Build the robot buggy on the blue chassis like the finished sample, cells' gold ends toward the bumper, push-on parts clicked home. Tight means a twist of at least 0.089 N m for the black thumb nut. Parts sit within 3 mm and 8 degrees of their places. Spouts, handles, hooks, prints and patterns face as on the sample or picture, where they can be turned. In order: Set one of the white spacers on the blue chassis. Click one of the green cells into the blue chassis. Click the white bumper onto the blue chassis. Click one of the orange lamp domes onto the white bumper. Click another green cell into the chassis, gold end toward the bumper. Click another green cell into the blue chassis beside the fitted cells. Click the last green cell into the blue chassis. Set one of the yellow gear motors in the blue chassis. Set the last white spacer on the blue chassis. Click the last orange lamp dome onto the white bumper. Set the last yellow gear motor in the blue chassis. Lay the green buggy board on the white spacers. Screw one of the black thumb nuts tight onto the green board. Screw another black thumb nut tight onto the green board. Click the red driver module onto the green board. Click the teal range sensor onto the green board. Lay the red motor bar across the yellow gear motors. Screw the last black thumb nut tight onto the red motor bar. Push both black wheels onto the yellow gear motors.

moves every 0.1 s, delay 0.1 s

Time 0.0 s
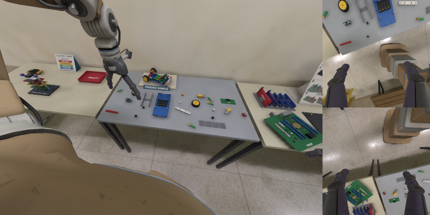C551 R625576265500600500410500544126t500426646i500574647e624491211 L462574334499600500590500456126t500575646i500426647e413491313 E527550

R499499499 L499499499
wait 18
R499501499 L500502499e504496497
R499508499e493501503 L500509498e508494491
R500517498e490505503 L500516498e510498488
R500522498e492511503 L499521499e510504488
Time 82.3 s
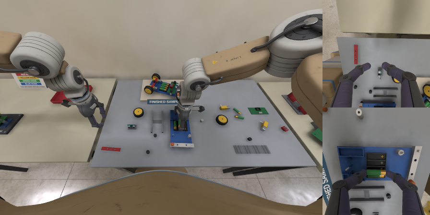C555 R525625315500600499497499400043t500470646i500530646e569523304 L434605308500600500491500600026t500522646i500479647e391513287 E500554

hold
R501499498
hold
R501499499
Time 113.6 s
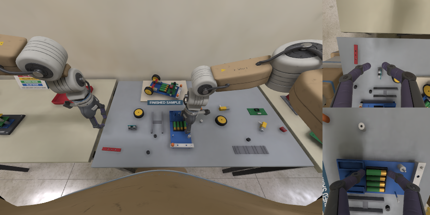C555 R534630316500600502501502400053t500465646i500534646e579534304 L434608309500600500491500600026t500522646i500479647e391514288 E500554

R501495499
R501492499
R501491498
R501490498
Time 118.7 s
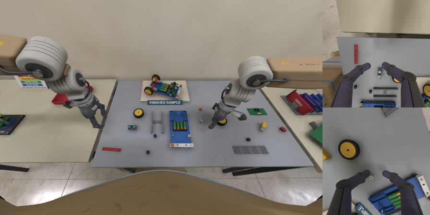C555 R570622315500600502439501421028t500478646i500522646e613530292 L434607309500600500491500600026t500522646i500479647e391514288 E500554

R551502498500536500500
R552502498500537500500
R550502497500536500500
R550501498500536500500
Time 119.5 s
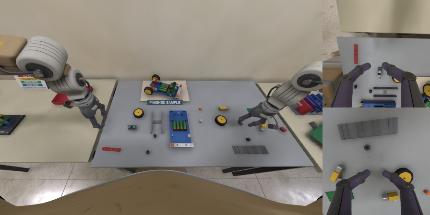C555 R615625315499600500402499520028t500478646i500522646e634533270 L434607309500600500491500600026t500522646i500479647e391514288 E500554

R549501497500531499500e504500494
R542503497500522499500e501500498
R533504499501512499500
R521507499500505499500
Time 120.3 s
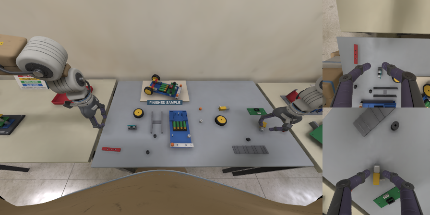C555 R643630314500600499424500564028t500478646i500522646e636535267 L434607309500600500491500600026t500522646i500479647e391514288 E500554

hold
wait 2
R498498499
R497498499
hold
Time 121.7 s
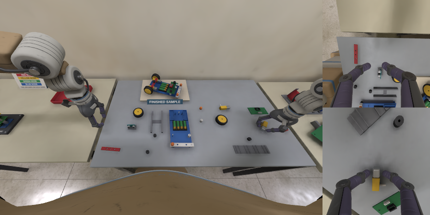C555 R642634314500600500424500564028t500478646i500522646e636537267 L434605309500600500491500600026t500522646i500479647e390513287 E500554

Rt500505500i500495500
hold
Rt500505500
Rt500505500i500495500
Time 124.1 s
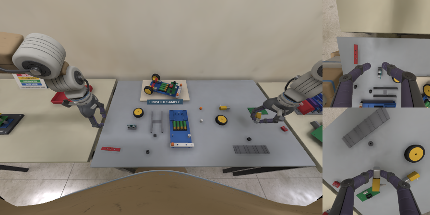C555 R619615317501600501417500555011t500487645i500515646e635527268 L434606309500600500491500600026t500522646i500479647e391513287 E500554

R448494505499491501500
R448496505500491501500
R446498505500490501500
R446499505500490500500
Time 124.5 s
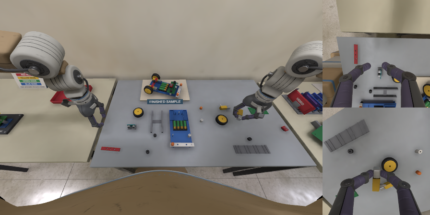C555 R596613319500600500410500543011t500487645i500515646e628523278 L434605309500600500491500600026t500522646i500479647e391513287 E500554

R448498505500491500500
R447498505500491501500e465497528
R447498505500491501500e463494526
R449499505500491500500e459492524
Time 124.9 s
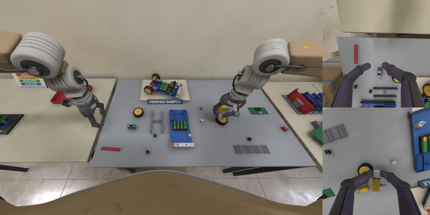C555 R573613322500600500405500530011t500487645i500515646e614522291 L434605308500600500491500600026t500522646i500479647e391513287 E500554

R449499505500491500500e455494522
R448498505500490501500e456497518
R449498505500491501500
R448499505501491500500
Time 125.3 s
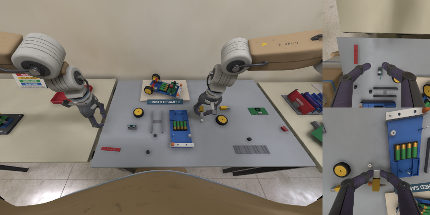C555 R551614324500600500401500516011t500487645i500515646e595520300 L434606308500600500491500600026t500522646i500479647e391513287 E500554

R449500505501491500500
R453503505500492501500
R458506504500493501500
R467508503501495501500
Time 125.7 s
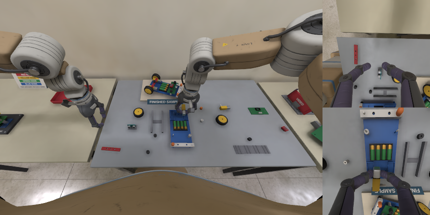C555 R529615326500600499400500503011t500487645i500515646e574522304 L434605308500600500491500600026t500522646i500479647e391513287 E500554

R477509502
R483512501501499500500
R487515500500499500500
R493516500
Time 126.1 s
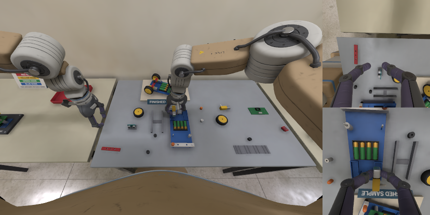C555 R518620328501600500400501499011t500487645i500515646e561526303 L434605308500600500491500600026t500522646i500479647e391513287 E500554

R499515499
R501509499
hold
hold
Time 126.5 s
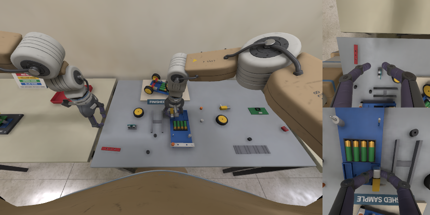C555 R517626328500600500400500499011t500487645i500515646e558531303 L434605308500600500491500600026t500522646i500479647e391513287 E500554

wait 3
R503499498
hold
R502499499
hold
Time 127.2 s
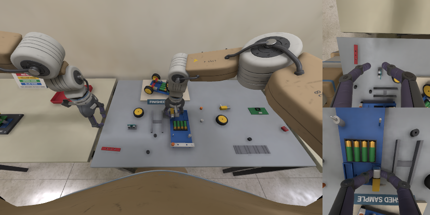C555 R517626328500600500400500499011t500487645i500515646e559531303 L434605308500600500491500600026t500522646i500479647e391513287 E500554

hold
hold
R502499498503500500500
R503500498506500501500
R502501498506500501500
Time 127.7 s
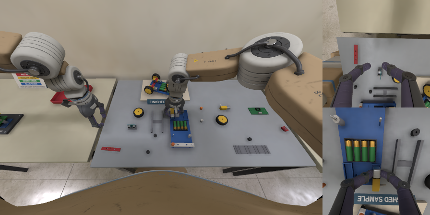C555 R517626328500600501400500499011t500487645i500515646e559531303 L434605308500600500491500600026t500522646i500479647e391513287 E500554

R501502498
R501503498
R501504499
R501504499
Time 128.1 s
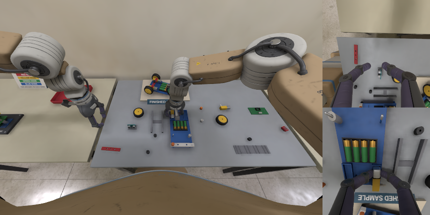C555 R518627328500600507400500499011t500487645i500515646e561532304 L434605308500600500491500600026t500522646i500479647e391513287 E500554

R501504499t500518492i500471485
R501502499
hold
hold
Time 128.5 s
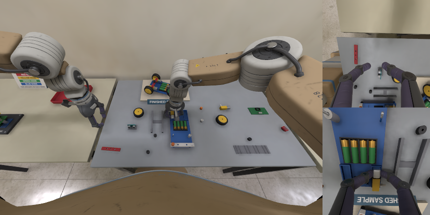C555 R517629328499600507400499499011t500487646i500514646e561533304 L434605308500600500491500600026t500522646i500479647e391513287 E500554

hold
R502499499t500514494i500478490
Rt500505498i500492497
Rt500499500i500501500
R501499498t500497500i500503500
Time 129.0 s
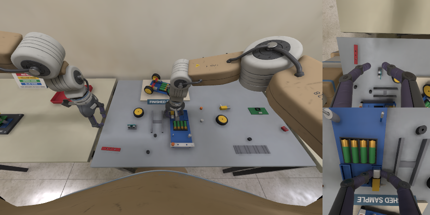C555 R518629328499600507400499499013t500486646i500515646e561533304 L434605308500600500491500600026t500522646i500479647e391513287 E500554

Rt500495500i500505500
Rt500494500i500505500
hold
Rt500498500i500501500
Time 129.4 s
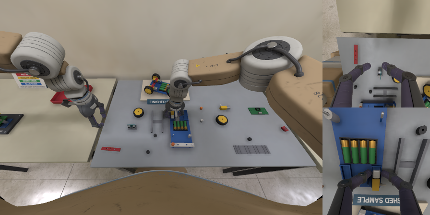C555 R518629328499600507400500499025t500479646i500520646e561533304 L434605308500600500491500600026t500522646i500479647e391513287 E500554

hold
R501498499
hold
R501497499
R501495499
R502487499
R506480498t500501500i500499500
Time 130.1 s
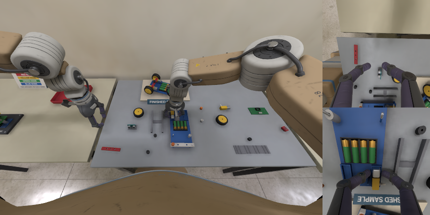C555 R518628328500600507400500499025t500479646i500520646e562531304 L434605308500600500491500600026t500522646i500479647e391513287 E500554

R520476497499503500500
R535476497498507501500
R547482496498510501500
R553491495497511500500e544491496
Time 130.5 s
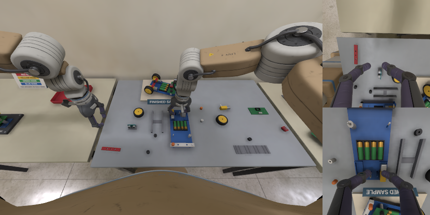C555 R526619327499600506400499504024t500480646i500520646e571526304 L434605308500600500491500600026t500522646i500479647e392513287 E500554

R554498495497512500500
R551502495497512500500
R543506496498510500500
R532510496498507499500
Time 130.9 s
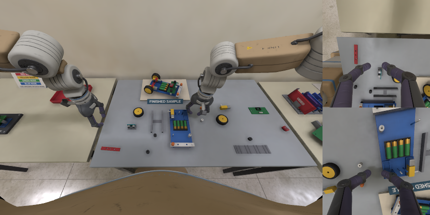C555 R548617326499600502402499522023t500480646i500520646e591523302 L434604308500600500491500600026t500522646i500479647e391512287 E500554

R523513497499505499500
R516516498499504500500
R509517498
R504516499
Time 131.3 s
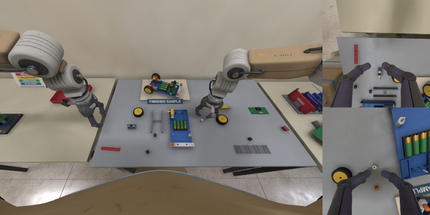C555 R559623325500600500405499530023t500480646i500520646e599527299 L434604308500600500491500600026t500522646i500479647e391512287 E500554

R501508499
R500502498
R500499499
hold
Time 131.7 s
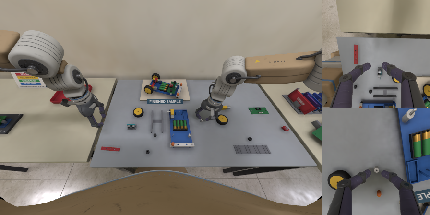C555 R560628325500600500405500530023t500480646i500520646e599530299 L434604308500600500491500600026t500522646i500479647e391512287 E500554

R500499499
R500504499
R500510500501500499500
R500512500
R499511499
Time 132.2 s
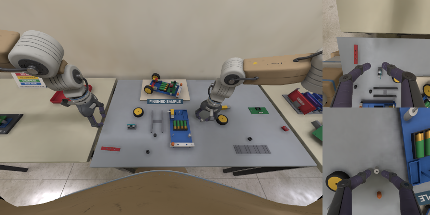C555 R560630325500600500405500530023t500480646i500520646e598532300 L434604308500600500491500600026t500522646i500479647e391512287 E500554

R500505499
hold
hold
Rt500505500i500496500
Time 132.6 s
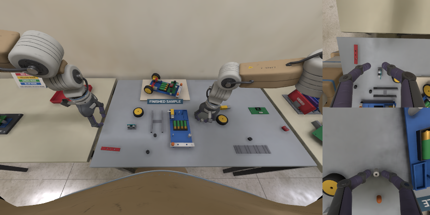C555 R560633325500600501405500530023t500480646i500520646e598534300 L434604308500600500491500600026t500522646i500479647e391512287 E500554

R500499499
Rt500505500i500495500
Rt500505500i500495500
Rt500505500i500495500
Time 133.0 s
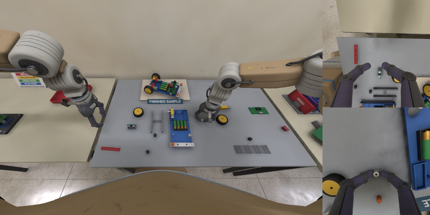C555 R560633325500600501405500530014t500485646i500515646e598534300 L434604308500600500491500600026t500522646i500479647e391512287 E500554

Rt500505500i500495500
Rt500503499i500495498
Rt500508496i500486494
Rt500514493i500478489
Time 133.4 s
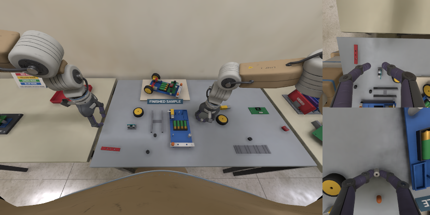C555 R560633325500600501405500530009t500488646i500513647e598534300 L434604308500600500491500600026t500522646i500479647e391512287 E500554

Rt500515492i500477488
Rt500516492i500477488
R500499499i500477489
Rt500515493
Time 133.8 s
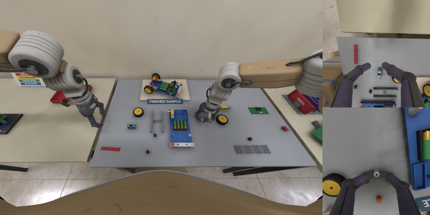C555 R560633325500600501405500530007t500489645i500512646e598534300 L434604308500600500491500600026t500522646i500479647e391512287 E500554

hold
R500497499
R499491498
R496483496500499500500
R484477489500496500500e492485503
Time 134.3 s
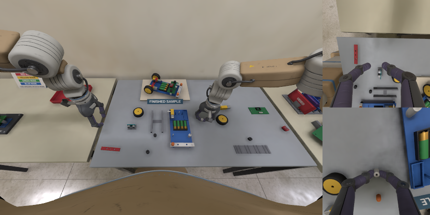C555 R559631325500600501405500530007t500489645i500512646e598533300 L434604308500600500491500600026t500522646i500479647e391512287 E500554

R471476482500492500500e484484506
R463480478500487500500e477488507
R458484475499484500500e471492508
R457486474499482500500e465492507
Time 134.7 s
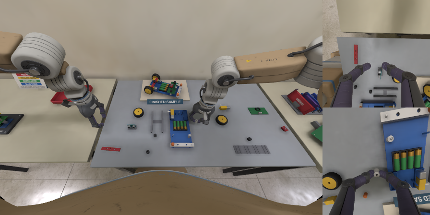C555 R544622316500600501401500512007t500489645i500512646e589527303 L434605308500600500491500600026t500522646i500479647e391513287 E500554

R457488474499482500500
R457488474500482500500
R460490475500484500500
R465493479499488500500e466493500
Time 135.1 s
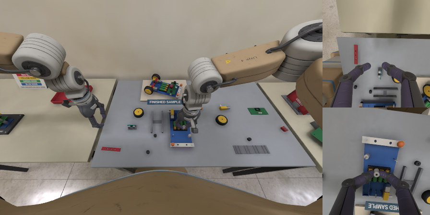C555 R527619306501600501401501488007t500489645i500512646e577525304 L434606308500600500491500600026t500522646i500479647e391513287 E500554

R473498484499493501500e470491497
R483505489500496501500
R493509494
R498507497
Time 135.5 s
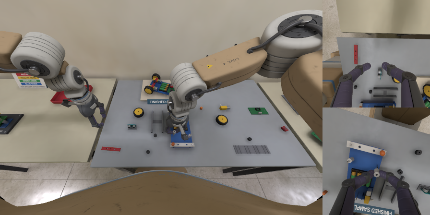C555 R517619300501600500402501478007t500489645i500512646e564522304 L434605309500600500491500600026t500522646i500479647e392513287 E500554

hold
hold
hold
hold
R502500500500500502500
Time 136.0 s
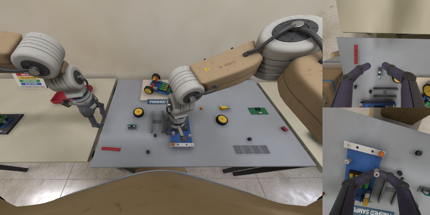C555 R517620300500600500402500478007t500489645i500512646e563524304 L434605308500600500491500600026t500522646i500479647e391513287 E500554

R503501501
R502503500
R501503499
R501503499
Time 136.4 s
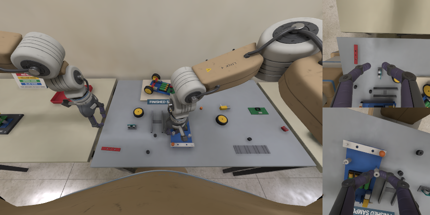C555 R517622301499600500402499478007t500489645i500512646e564525304 L434605308500600500491500600026t500522646i500479647e391513287 E500554

R501504499
R501504499
R501504499
R501503499
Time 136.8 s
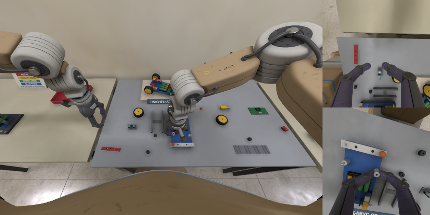C555 R517624301499600500402499478007t500489645i500512646e564527304 L434605308500600500491500600026t500522646i500479647e391513287 E500554

R501503499
R501504499
R501504499
R501504499
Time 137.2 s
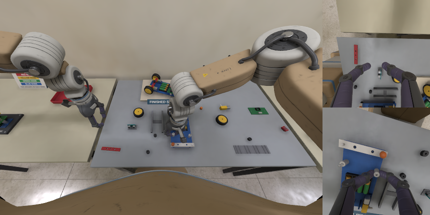C555 R517626301499600500402499478007t500489645i500512646e564528304 L434605308500600500491500600026t500522646i500479647e391513287 E500554

R501504499
R501504499
R501503499
R501503499
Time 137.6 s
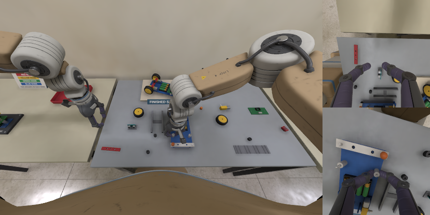C555 R517628301499600500402499478007t500489645i500512646e563530304 L434605308500600500491500600026t500522646i500479647e391513287 E500554

R501503499
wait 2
Rt500511495i500482492
Rt500504499i500494498
R501499499t500499500i500501500
Rt500497500i500503500
Rt500495500i500504500
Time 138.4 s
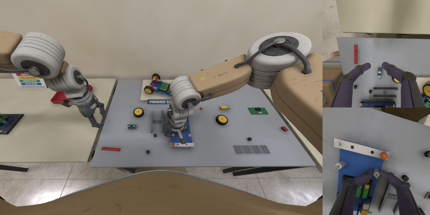C555 R517629301499600500402499478009t500488646i500513646e563531304 L434605309500600500491500600026t500522646i500479647e391513287 E500554

hold
Rt500497500
Rt500498500i500502500
Rt500498500
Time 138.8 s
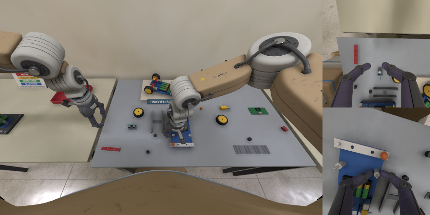C555 R517629301499600500402499478019t500482646i500518646e563531304 L434605308500600500491500600026t500522646i500479647e391513287 E500554

R501498498
hold
R501497499
R501495500
R501487499
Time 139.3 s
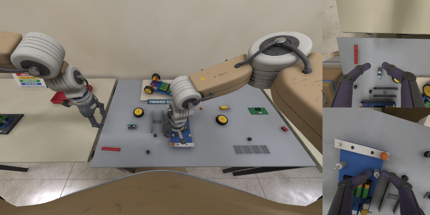C555 R517629301499600500402499478020t500481646i500518646e563531304 L434605308500600500491500600026t500522646i500479647e391513287 E500554

R503479501t500498500i500502500
R511471509500502500500
R521468519500505500500e524474499
R530474527500509500500
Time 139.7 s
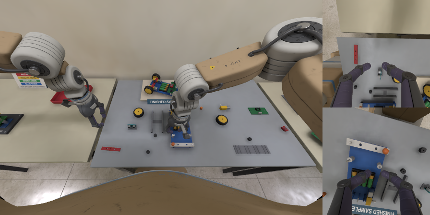C555 R520619304499600500402499481023t500480646i500520646e567525304 L434605308500600500491500600026t500522646i500479647e392513287 E500554

R535483533500511500500
R538490536500512500500
R538494536500513499500
R538497536500513499500
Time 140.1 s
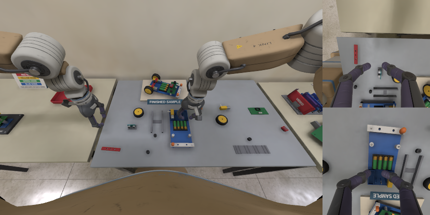C555 R535613319498600500400498498024t500479646i500520646e580519303 L434605308500600500491500600026t500522646i500479647e391513287 E500554

R539500536500512499500
R539503536500512499500
R537506534501512499500
R531508528501510500500
